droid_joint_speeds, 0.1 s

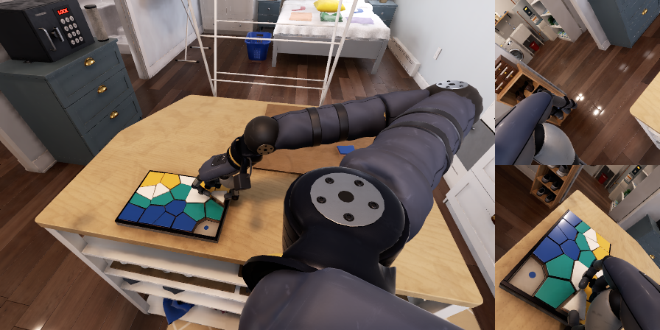R joints 85 112 -99 143 68 -45 20, 328 -350 34, -1 0 -100, 96 30 -1, 21, tips 17 21 107, 17 70 108, 6 45 62, -10 43 56, -22 42 51. L joints 94 11 -69 82 55 -97 63, 610 -9 232, 0 0 -100, -100 0 0, 96, tips 15 12 123, 21 -106 124, 4 -106 125, -13 -107 122, -28 -104 102. Torso joints 634. Base. Head -61 44. Camera 90 -72 495, 35 -63 -70, -88 -48 0

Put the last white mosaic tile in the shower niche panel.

[-0.04, -0.04, -0.10, -0.04, -0.13, 0.09, 0.05, 0.94, 0.000, 0.000, 0.000, 0.000, 0.000, 0.000, 0.000, 0.000, 0.000, 0.000, 0.000, 0.000, 0.000, 0.000, 0.000, 0.00, 0.00, 0.00, -0.01, 0.00, 0.00, 0.00, 0.00, 0.000, 0.000, 0.000, 0.000, 0.000, 0.000, 0.000, 0.000, 0.000, 0.000, 0.000, 0.000, 0.000, 0.000, 0.000, 0.000, 0.000, 0.000, 0.00, 0.00, 0.00]
